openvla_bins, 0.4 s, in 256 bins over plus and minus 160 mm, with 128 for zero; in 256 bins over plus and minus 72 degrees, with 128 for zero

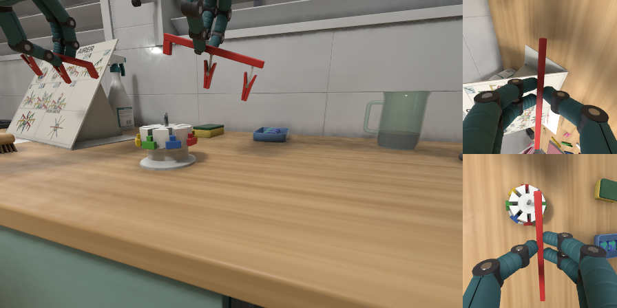R -41 -165 308, -20 80 56, 31 -49 81, 3, tips 0 -10 145, 12 10 146, -12 10 146. L -302 -174 366, -8 53 84, -28 80 -53, 3, tips 0 11 145, 12 -10 146, -12 -10 146. Base. Head 0 14. Camera 1001, 0 -97 -25

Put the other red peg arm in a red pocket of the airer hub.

125 163 146 99 136 112 0 128 128 128 128 128 128 128 128 128 128 128 128 128 128 128 0 128 128 128 128 128 128 128 128 128 128 128 128 128 128
